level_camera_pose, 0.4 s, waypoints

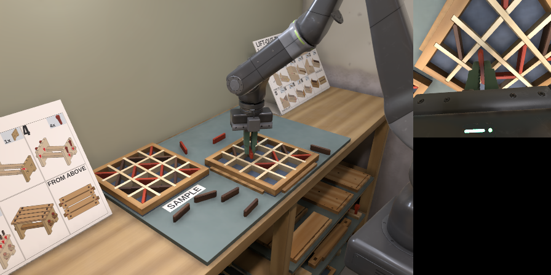R 119 515 926, 1 100 0, 100 -1 9, 7. Base. Camera 575, -1 46 89, 100 1 0
R530629482501600500600499509007 B500500500

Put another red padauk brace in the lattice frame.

R529630481500600500600500506000
